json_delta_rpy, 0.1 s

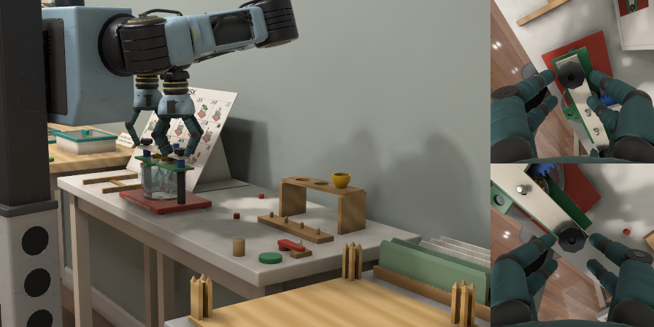R 320 -16 154, 2 -1 -100, 56 -83 2, 38, tips 18 -27 131, 19 28 131, -19 27 131, -19 -27 131. L 365 165 155, -1 2 -100, 83 -55 -2, 39, tips 18 27 131, 19 -27 131, -19 -27 131, -19 27 131. Base. Camera -755 -1329 430, 69 70 -18, 71 -70 0

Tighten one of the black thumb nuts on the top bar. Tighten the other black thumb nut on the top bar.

{"right": {"position": {"x": 3.9, "y": -1.3, "z": 0.1}, "rotation": {"roll": 0.1, "pitch": 0.0, "yaw": 12.2}}, "left": {"position": {"x": 4.3, "y": -0.4, "z": -0.2}, "rotation": {"roll": 0.0, "pitch": 0.0, "yaw": 12.1}}}
